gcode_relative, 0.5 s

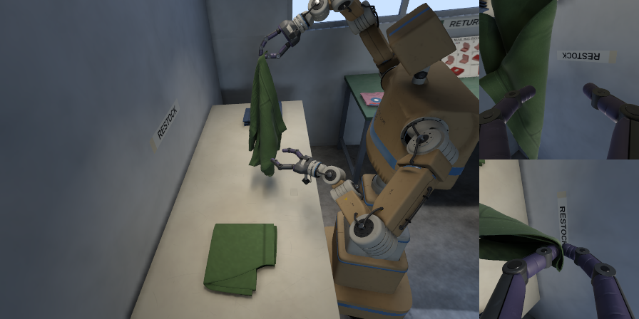R 544 -36 1472, 80 22 -56, 58 -2 82, 0, tips 0 -6 147, 0 9 148. L 468 136 1125, 86 -49 -8, 50 87 0, 59, tips 0 38 146, 0 -38 146. Base. Camera 351 953 1790, 26 -73 -63, -96 -24 -11

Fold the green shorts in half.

T1 G91 G1 X7.8 Y2.5 Z-0.7 A6.3 B0.3 C-4.3 S0.2
T2 G91 G1 X0.0 Y0.0 Z0.0 A0.0 B0.0 C0.0 S59.6
